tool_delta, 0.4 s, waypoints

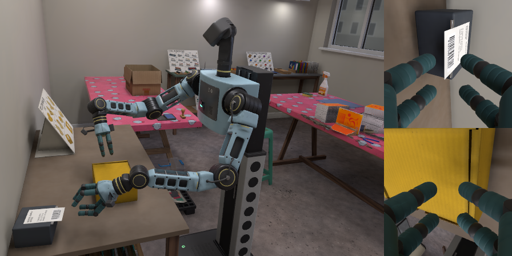R -346 600 1275, 30 86 -42, -25 49 83, 20, tips 19 -18 131, 19 18 131, -19 17 131, -19 -18 131. L -343 623 896, -88 43 -22, -41 -90 -10, 23, tips 19 20 131, 19 -20 131, -19 -20 131, -19 20 131. Base. Camera 729, 2 34 94, 100 -6 0

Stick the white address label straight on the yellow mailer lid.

R500500500t500500499i500500500m500500500r500500500 L499493549500500500501t500500500i500500500m500500500r500500500 B500500500
